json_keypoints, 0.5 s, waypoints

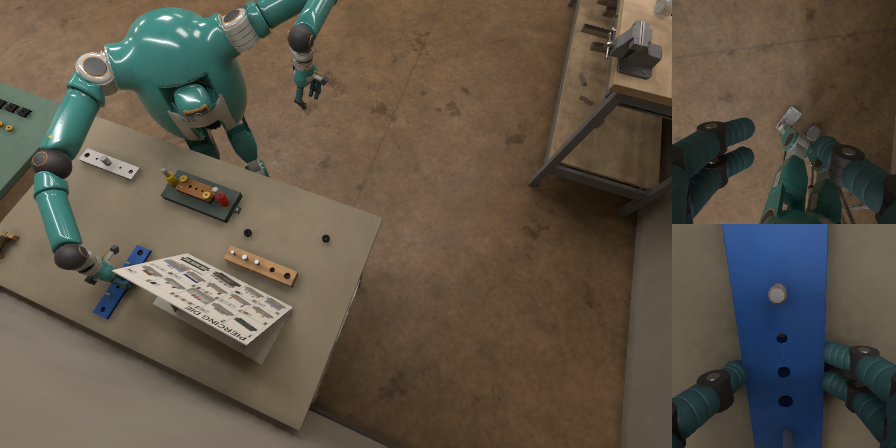R 594 -424 869, 1 -1 -100, 70 72 0, 50, tips 0 -34 145, 12 33 146, -12 33 146. L 292 370 1068, 0 0 -100, 59 -81 0, 41, tips 0 30 146, 12 -29 147, -12 -29 147. Base. Camera 1140 157 1983, -38 13 -92, 37 93 -2
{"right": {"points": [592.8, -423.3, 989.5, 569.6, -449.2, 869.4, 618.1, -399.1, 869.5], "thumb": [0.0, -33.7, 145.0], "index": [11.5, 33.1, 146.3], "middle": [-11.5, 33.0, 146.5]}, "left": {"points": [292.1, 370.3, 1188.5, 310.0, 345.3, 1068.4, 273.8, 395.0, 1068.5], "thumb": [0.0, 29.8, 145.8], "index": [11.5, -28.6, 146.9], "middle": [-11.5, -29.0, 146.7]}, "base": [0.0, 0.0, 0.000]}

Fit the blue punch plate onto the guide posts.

{"right": {"points": [579.0, -401.5, 1032.5, 559.1, -420.2, 912.5, 601.1, -385.0, 912.6], "thumb": [0.0, -4.1, 135.1], "index": [11.5, 10.2, 140.3], "middle": [-11.5, 8.2, 139.5]}, "left": {"points": [291.5, 370.6, 1188.3, 309.4, 345.7, 1068.3, 273.3, 395.3, 1068.3], "thumb": [0.0, 29.9, 145.8], "index": [11.5, -29.1, 146.8], "middle": [-11.5, -29.0, 146.6]}, "base": [0.0, -0.2, 0.000]}
